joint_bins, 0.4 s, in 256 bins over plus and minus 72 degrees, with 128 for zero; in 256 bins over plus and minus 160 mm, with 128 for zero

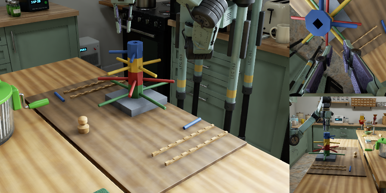R joints -34 124 54 101 47 111 -118, 524 -189 307, 0 -1 -100, 51 -86 1, 23. Torso joints 603. Base. Camera 1570 565 621, -76 -48 -43, -53 85 -1

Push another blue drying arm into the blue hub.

128 128 128 128 128 128 128 49 128 91 65 133
